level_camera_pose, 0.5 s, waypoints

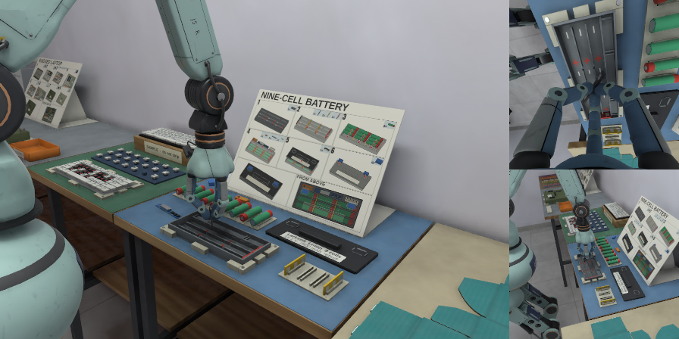R -83 379 766, 1 100 -2, 99 0 17, 2, tips 0 -10 146, 7 5 145, -6 5 145. Base. Camera 442, 1 34 94, 100 -2 0
R479595442501600498599500517002t500500500i500500500m500500500 B500500500

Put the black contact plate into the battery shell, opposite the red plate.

R463597453500600499581499441000t500508496i493495495m507494495
